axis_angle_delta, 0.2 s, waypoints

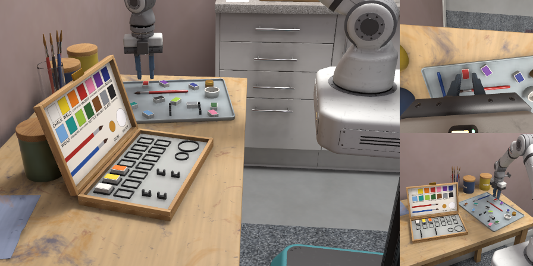R 664 -131 43, -1 0 -100, -98 -22 1, 26. Base. Camera 256 1203 562, 16 -87 -46, -98 -18 -1

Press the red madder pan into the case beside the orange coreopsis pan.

position: 0.2 0.1 -0.7
base: 0.0 0.0 0.0
